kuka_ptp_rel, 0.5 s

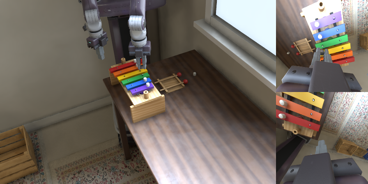R joints -3 41 4 128 2 7 -44, 357 -170 934, 1 1 -100, 71 -70 0, 0. L joints -22 51 12 85 0 33 8, 467 20 922, 0 0 -100, -24 -97 0, 15. Torso joints 786. Base. Camera 1608 -56 1743, -76 3 -65, 12 99 -10

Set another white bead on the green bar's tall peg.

R: PTP_REL {A1 0.03, A2 -0.02, A3 0.02, A4 0.03, A5 0.10, A6 -0.04, A7 -0.13}
L: PTP_REL {A1 -0.10, A2 0.95, A3 0.26, A4 -0.54, A5 0.00, A6 -0.68, A7 0.10}
L: GRIP(0.0)
